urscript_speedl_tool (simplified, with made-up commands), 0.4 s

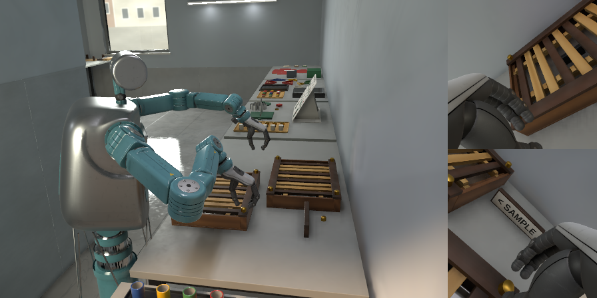R 46 592 1157, 0 100 0, 98 0 -19, 28, tips 15 26 124, 23 68 126, 6 68 126. L 131 546 1599, 0 100 1, -100 0 -5, 27, tips 15 -26 124, 24 -68 125, 6 -68 125. Base. Camera 686, -1 33 95, 100 4 0

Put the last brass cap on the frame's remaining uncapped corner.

right: speedl(in_tool([0.045, 0.137, -0.032, 0.00, 0.00, 0.00]), a=5)
right: rq_move(181)
right: set_thumb([0.000, 0.000, 0.000])
right: set_index([0.000, 0.000, 0.000])
right: set_middle([0.000, 0.000, 0.000])
left: speedl(in_tool([0.000, 0.000, 0.000, 0.00, 0.00, 0.00]), a=5)
left: rq_move(186)
left: set_thumb([0.000, 0.000, 0.000])
left: set_index([0.000, 0.000, 0.000])
left: set_middle([0.000, 0.000, 0.000])
set_base([0.000, 0.000, 0.000])
